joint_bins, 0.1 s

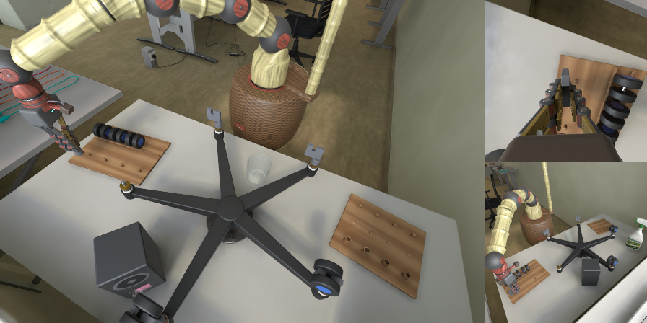R joints 16 56 13 43 0 67 34, 814 -222 97, 0 0 -100, -77 -64 0, 11. Torso joints 184. Base. Camera 790 539 679, -48 -41 -78, -70 71 6

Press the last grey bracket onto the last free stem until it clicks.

122 119 131 136 128 127 140 0 128 128 128 128
